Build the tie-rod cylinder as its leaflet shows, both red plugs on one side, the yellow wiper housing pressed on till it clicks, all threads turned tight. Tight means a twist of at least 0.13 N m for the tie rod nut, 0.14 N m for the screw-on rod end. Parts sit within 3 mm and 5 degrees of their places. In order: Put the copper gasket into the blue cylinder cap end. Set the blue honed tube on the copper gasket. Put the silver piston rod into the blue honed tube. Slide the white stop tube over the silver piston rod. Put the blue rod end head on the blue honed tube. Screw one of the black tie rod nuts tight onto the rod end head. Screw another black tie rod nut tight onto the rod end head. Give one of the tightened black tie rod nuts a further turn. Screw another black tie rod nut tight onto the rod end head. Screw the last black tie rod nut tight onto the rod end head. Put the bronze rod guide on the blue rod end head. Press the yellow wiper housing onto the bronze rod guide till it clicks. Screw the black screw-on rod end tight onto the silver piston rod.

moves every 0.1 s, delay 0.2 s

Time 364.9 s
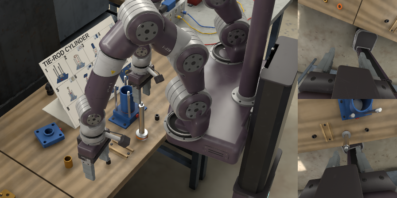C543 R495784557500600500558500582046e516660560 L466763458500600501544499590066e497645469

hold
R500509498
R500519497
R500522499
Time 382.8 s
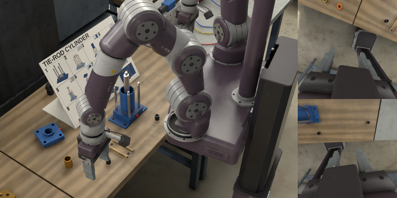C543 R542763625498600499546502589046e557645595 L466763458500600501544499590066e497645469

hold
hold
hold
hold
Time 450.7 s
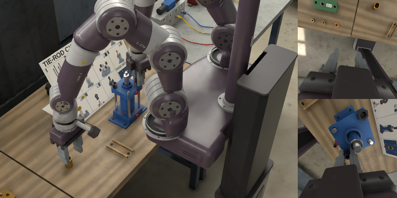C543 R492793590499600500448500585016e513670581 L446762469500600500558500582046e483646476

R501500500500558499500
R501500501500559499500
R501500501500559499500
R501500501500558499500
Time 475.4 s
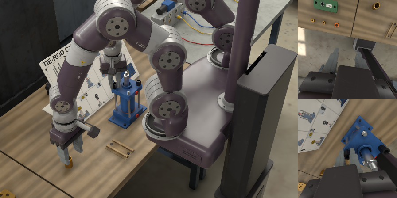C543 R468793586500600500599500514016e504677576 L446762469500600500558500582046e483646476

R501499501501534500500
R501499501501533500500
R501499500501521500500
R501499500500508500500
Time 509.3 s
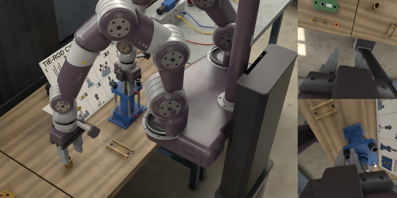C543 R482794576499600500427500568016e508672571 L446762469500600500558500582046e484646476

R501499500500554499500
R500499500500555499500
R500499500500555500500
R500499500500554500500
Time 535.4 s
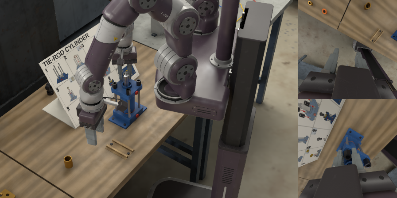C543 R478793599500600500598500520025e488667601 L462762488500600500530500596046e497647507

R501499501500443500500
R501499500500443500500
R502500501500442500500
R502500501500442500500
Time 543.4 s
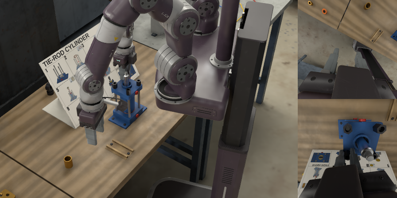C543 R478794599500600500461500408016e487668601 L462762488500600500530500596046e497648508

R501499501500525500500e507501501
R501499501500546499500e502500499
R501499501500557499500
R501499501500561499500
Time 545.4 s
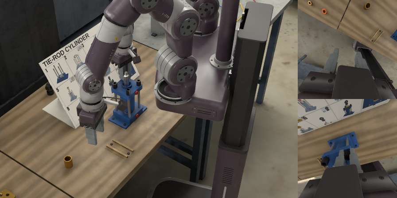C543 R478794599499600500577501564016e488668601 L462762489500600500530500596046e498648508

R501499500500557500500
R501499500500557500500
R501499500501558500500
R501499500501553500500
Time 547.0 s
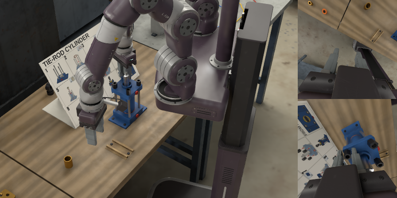C543 R478794599499600500562500422025e487668601 L462762488500600500529500596046e498648508

R502500500500442500500
R501500501499442500500
R501499501499443500500
R502499501500443500500
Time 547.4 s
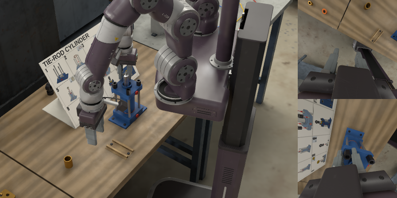C543 R478794599499600500600501496025e488668600 L462762488500600500530500596046e498648508

R502500501500443500500
R502500501500443500500
R501499501500442500500
R501499500500443500500
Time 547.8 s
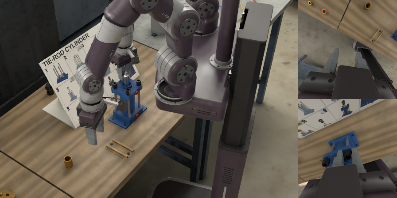C543 R478794599499600500575501566025e488668601 L462762488500600500530500596046e498648508

R502500500500442500500
R502500501500442500500
R502500501500443500500
R502500501500443500500
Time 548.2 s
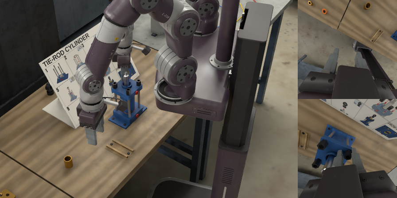C543 R478794599500600500486500599025e488668601 L462762488500600500530500596046e498648508

R501499501500442500500
R501499500500442500500
R501500500500442501500
R502500501500443500500
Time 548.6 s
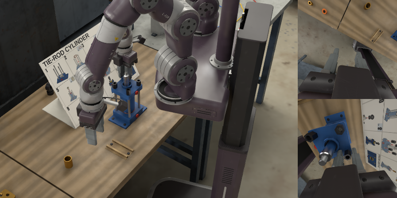C543 R478794599500600500415500553025e488668601 L462762488500600500530500596046e498648508

R502499501500443500500
R501499501499443500500
R500499500499443500500e502500500
R501499501500443500500
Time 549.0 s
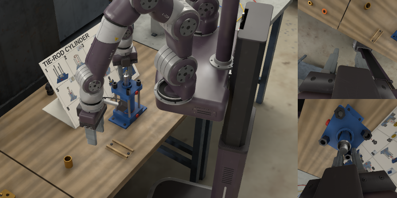C543 R478794599500600500405500469025e488668601 L462762488500600500530500596046e498648508

R501499501500453500475e503499500
R501499501499476500500
R501499500
Re501500500
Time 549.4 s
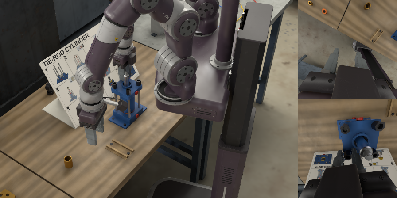C543 R478794599500600500451500413025e488668601 L462762488500600500530500596046e498648508

Re501500500
R501499501500500500500
R501499501500510500500
R501499501500532500500
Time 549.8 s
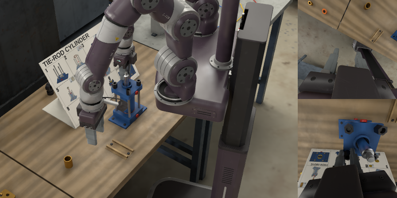C543 R478794599499600500461500408016e488668601 L462762488500600500530500596046e498648508

R501499501500548500500
R501499501500553500500
R501499501500554500500
R501499501500554500500
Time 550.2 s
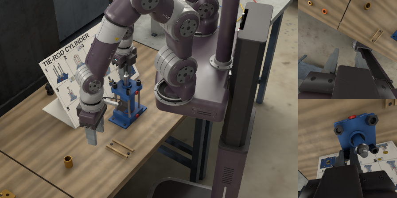C543 R478794599499600500428499431016e488668601 L462762488500600500530500596046e498648508

R501499501500555500500
R501499501500554500500
R501499501500554500500
R501499501500553500500
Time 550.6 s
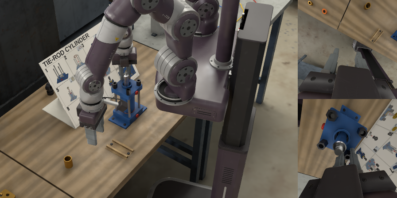C543 R478794599499600500400499506016e488668601 L462762488500600500530500596046e498648508

R502499501500553500500
R502499501500554500500
R502499501500554500500
R502499501500553500500
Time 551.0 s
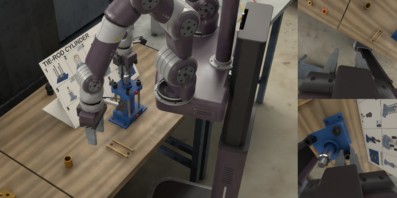C543 R478794599499600500436500577016e488668601 L462762488500600500530500596046e498648508

R502499501500554500500
R502499500500554500500
R502499500500554500500
R502499500500554500500
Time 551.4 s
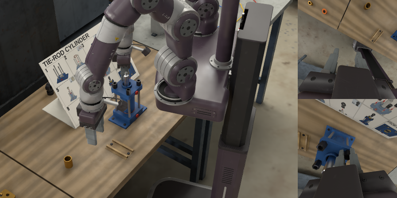C543 R478794599499600500512500599016e488668601 L462762488500600500530500596046e498648508

R502499500500554500500
R501499500500554500500
R501499500500549500500
R501499500500540500500
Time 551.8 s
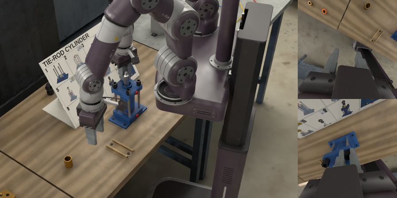C543 R478794599499600500581501559016e488668601 L462762489500600500530500596046e498648508

R501499500500532500500
R501499500500531500500
R501499500500531500500
R501499500500531500500
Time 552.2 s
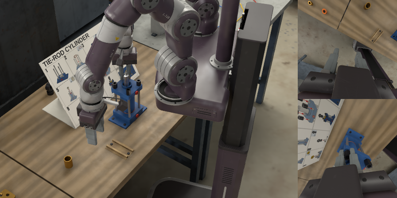C543 R478794599499600500600501500016e488668601 L462762488500600500530500596046e498648508

R501499500500526500500
R501499500500514500500
hold
hold
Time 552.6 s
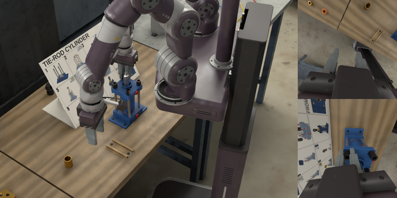C543 R478794599499600500591500459016e488668601 L462762488500600500530500596046e498648508

R501500500500502500510
R501500500500502500509
hold
R502499501
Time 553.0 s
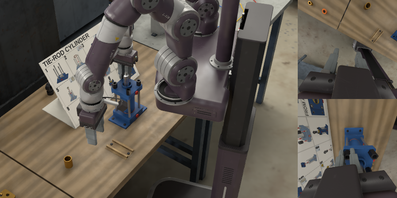C543 R478794599499600500590501456018e487668601 L462762488500600500530500596046e498648508

hold
hold
hold
hold
hold
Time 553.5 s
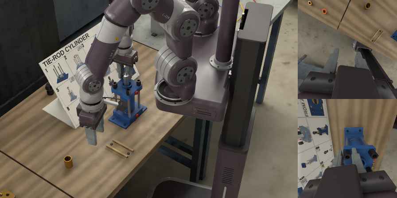C543 R478794599499600500589500455025e487668601 L462762488500600500530500596046e498648508

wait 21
Re507501501
Re511502502
R502499500e517502503 L501500501500500500506
R502489501 L496507505
R502475501e534482506 L490517511e482510498
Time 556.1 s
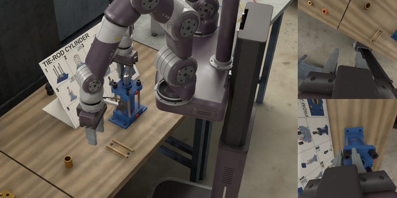C543 R478794599499600500589501455025e488668601 L462762488500600500530500596046e498648508

R500463500500499500500 L483530518
R503459501500499497521e550474510 L478539523500499501500e465528502
R504461509500494495500e548478515 L475542526
R510463520500487494500e554481522 L474545527500499501500
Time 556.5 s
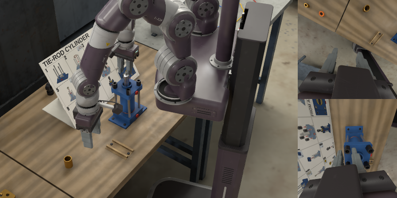C543 R479785599495600500589504455025e494660601 L458770493501600500530500596052e489652507

R519463536500476493500e557478531 L473544527500499501500e460537510
R528479545500470489500e539491534 L476543528
R532487549496463488500e530494538 L474544527
R534489555495459492500e536494540 L472545527501499501500
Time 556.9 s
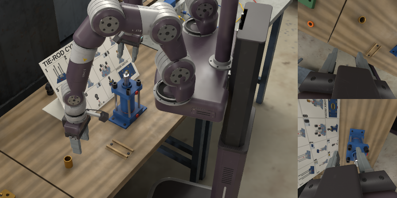C543 R482773606490599504595511469046e507650606 L446789503501600500528500596052e472668510

R532490554495462495500e539498534 L474543527
R530490551496465496500e538500529 L476541525500499502500
R530489551495466497500e537501526 L481533520
R529490551495467498500e536502523 L487523514
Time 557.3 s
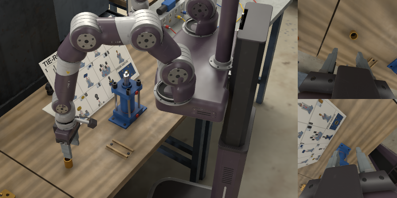C543 R493770625497600504598502518046e516646621 L436806513501600500527500596052e458686517

R529490551494468499500e536504519 L493512508
R529489551494469500500e533506517
R527490548493471500500e530507515
R524491543493472502500e526509514
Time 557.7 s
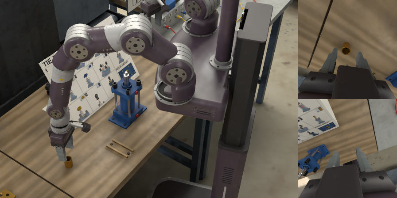C543 R508766650500600506569496572046e526644632 L428820521500600500527500596052e453697521

R525491545492464502500e526509516
R530491553492460503500e528510520
R532491556492459503500e529510521
Re529510522
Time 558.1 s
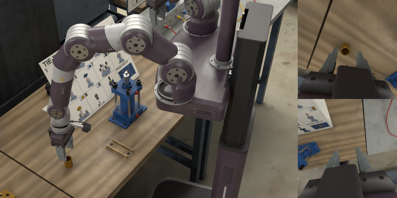C543 R511765657503600506561494579046e529644634 L428819521500600500527500596052e453697521

Re529510522 L501499500
Re529510522
R501499500500500500500
hold
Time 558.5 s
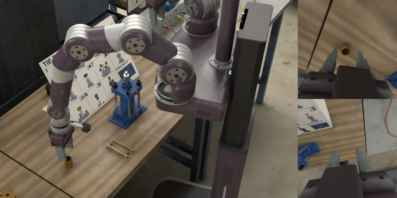C543 R511765657503600507561493579046e529644634 L428820521500600500527500596052e453697521

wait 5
R500499503501500501500
R498499508503500501500
R496499512505501502500
R494499516506501503500
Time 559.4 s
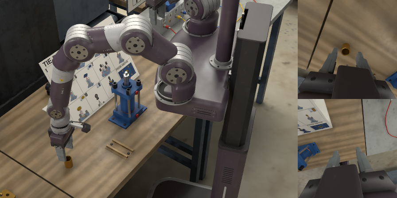C543 R511764658503600508561492579046e529644634 L428820521500600500527500596052e453697521

R492497519507501505500
R488496522508501506500
R485495522508501507500
R482495522507501509500e500502503
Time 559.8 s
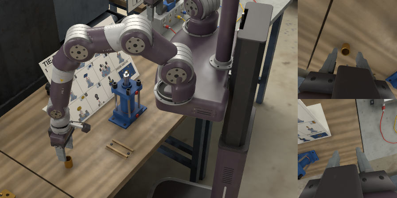C543 R507764665497599517563488577046e529644635 L428820521500600500527500596052e453697521

R479494520506501511500e500501504
R478494516504500511500e500501504 L501499500
R478494512501499511500
R479495507498499511500
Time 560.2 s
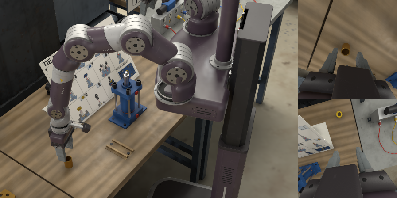C543 R499762674485595526565490575046e528645636 L428820521500600500527500596052e453697521

R481496502496499510500e498501507
R485497498494499508500e500502505
R492499494492499505500
R499502491490499501500
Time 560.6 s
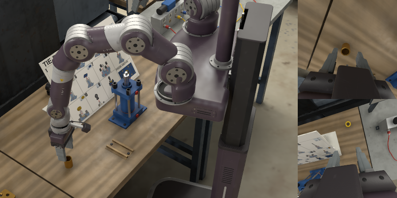C543 R490761677470593522565502576046e528646639 L428820521500600500527500596052e453697521

R505504491490499498500
R511505493490500495500
R516505494491501493500
R521505496493502491500
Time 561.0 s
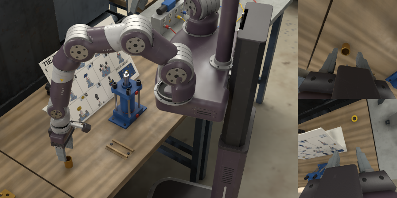C543 R489762674469595510564513576046e527646642 L428820521500600500527500596052e453697521

R523504499495503489500
R524503502497503488500
R523503504499503489500e500503502
R520502505500503490500e500503502
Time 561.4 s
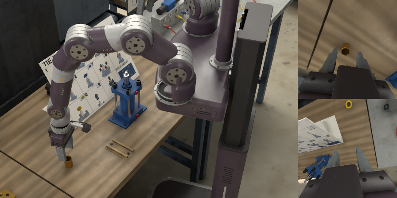C543 R498764673484599500568511572046e528647644 L428820521500600500527500596052e453697521

R517501505500502492500
R514500504501502494500e499501502
R510499502501501495500e499501501
R505499501
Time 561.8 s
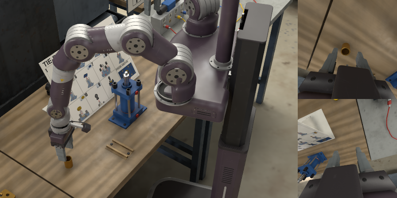C543 R505765675496600499571504570046e528648646 L428820521500600500527500596052e453697521

hold
Re499500500
Re500500500
Re500500500
Re500500500
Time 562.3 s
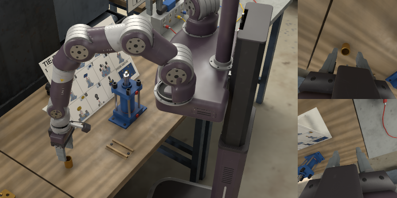C543 R508765675500600500572500569046e528648646 L428820521500600500527500596052e453697521

hold
R501499499
hold
R501499499
R501499499e500500500
hold
hold
hold
L500500500
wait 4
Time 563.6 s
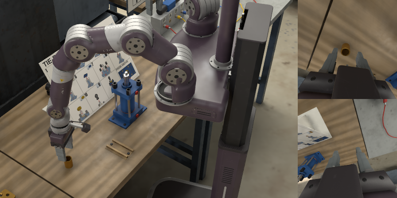C543 R508765675500600500572500569046e528648646 L428820521500600500527500596052e453697521

hold
L501499500
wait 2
Re496496506 L503506497
L505513495
L505516496
L503514497500499500500
L501506498
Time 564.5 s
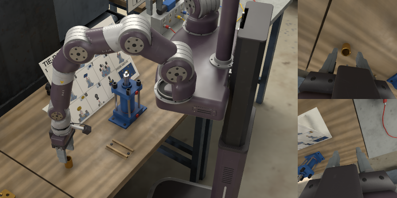C543 R508765675500600500572500569046e527647647 L428821520500600500527500596052e452700521

L501501499500500500500
hold
L501499500500500500460
L501499500500500500460
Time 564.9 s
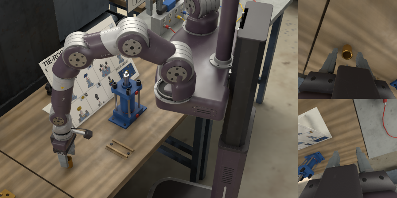C543 R508765675500600500572500569046e527647647 L429826519500600500526500597052e451703520

L501499500500500500460
L501499500500500500490
L501499499500500500490
L501499499500500500490
hold
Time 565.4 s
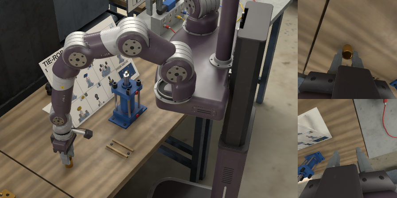C543 R508765675500600500572500569046e527647647 L429826519501600500526500597028e451703520

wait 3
L504486505500501500500
L509472512500502500500
L519464523500504500500
L528462534501505500500
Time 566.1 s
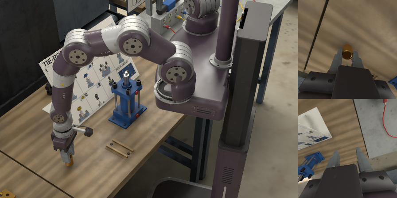C543 R508765675500600500572500569046e527647647 L430823521500600500527500596028e452701521

L531461540501506500500
L532461541500506499500
L532462540500506499500
L532461540501506499500
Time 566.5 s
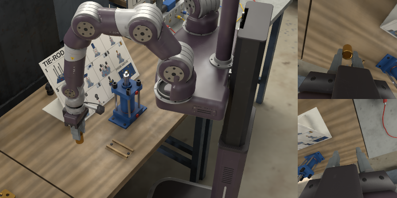C543 R508765675500600500572500569046e527647647 L441806535499600500534501594028e460684531

L533461540501506498500
L533461540501506498500
L533462540501506499500
L532462540501506499500
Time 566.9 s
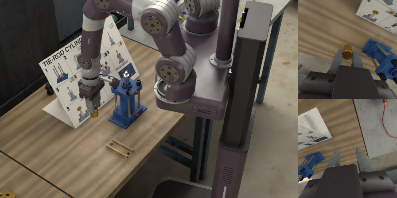C543 R508765675500600500572500569046e527647647 L454790553499600499542501591028e474669542

L532461540501506499500
L533462540501506499500
L533467540501507498500
L533474539501506498500
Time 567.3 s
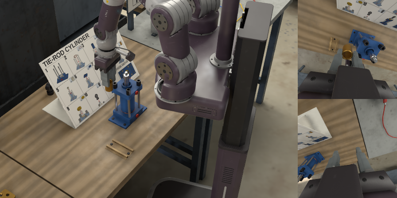C543 R508765675500600500572500569046e527647647 L467774570499600500550501587028e491656548

L526488531501505499500
L517501521501503499500
L509504510
R500499498500501500500
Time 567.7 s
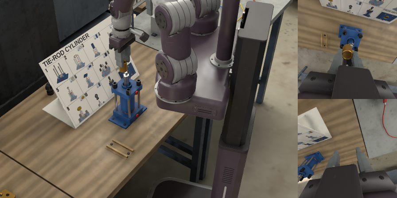C543 R508765675500600500572500569046e527647647 L479766585499600500557501582028e502651551

L501500499
L501499499500501500500
hold
Re497497505 L501500499500500500500e497498505
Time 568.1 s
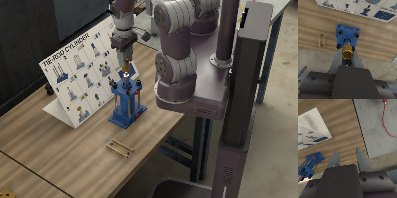C543 R508765675500600500573500569046e527647647 L480767587500600500557500582028e502652553

L501509498
R500499499 L501517498
L501516498
L501509498
